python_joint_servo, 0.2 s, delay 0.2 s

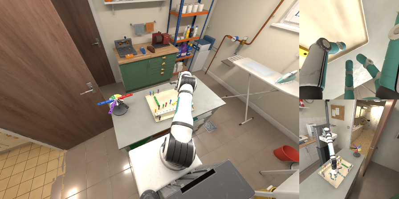R joints 39 73 51 -3 37 44, 670 -498 87, 23 -23 -95, 14 -95 26, 33, tips 0 -25 146, 113 -37 129, 15 20 147, -14 20 147, -112 -36 129. Torso joints 842. Base. Camera 13 154 933, 58 -24 -78, -39 -92 0
arm.servo_j([0.675, 1.283, 0.885, -0.057, 0.650, 0.760])
arm.gripper.move(0.033)
arm.move_thumb(0.000, -0.025, 0.146)
arm.move_index(0.113, -0.037, 0.129)
arm.move_middle(0.015, 0.020, 0.147)
arm.move_ring(-0.014, 0.020, 0.147)
arm.move_little(-0.112, -0.036, 0.129)
torso.move(0.842)
base.move(0.000, 0.000, 0.000)

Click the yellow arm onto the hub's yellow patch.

arm.servo_j([0.699, 1.228, 0.967, -0.026, 0.731, 0.174])
arm.move_middle(0.014, 0.020, 0.146)
arm.move_ring(-0.014, 0.020, 0.146)
arm.move_little(-0.112, -0.036, 0.130)
